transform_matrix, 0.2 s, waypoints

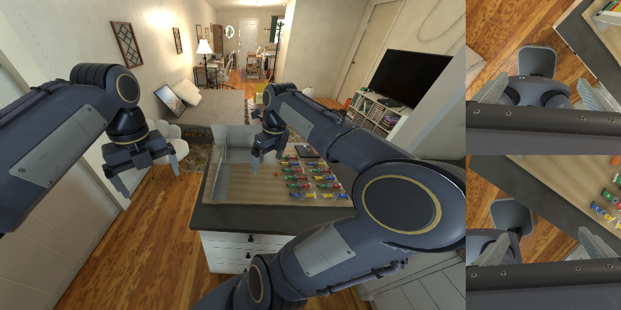R 292 -393 345, 0 0 -100, 0 -100 0, 110. L 374 -51 407, 0 0 -100, 0 -100 0, 110. Base. Camera 40 -51 700, 62 -47 -62, -60 -80 0
right matrix: 1.000 0.000 -0.002 0.292 0.000 -1.000 0.001 -0.393 -0.002 0.000 -1.000 0.345; gripper: 0.110
left matrix: 1.000 0.000 -0.002 0.374 0.000 -1.000 0.000 -0.051 -0.002 0.000 -1.000 0.407; gripper: 0.110
base: 0.000 0.000 0.000

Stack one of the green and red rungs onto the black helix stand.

right matrix: 1.000 0.000 -0.001 0.291 0.000 -1.000 0.002 -0.395 -0.001 -0.002 -1.000 0.345
left matrix: 1.000 0.000 -0.001 0.373 0.000 -1.000 0.002 -0.053 -0.001 -0.002 -1.000 0.407
base: -0.031 -0.049 0.079
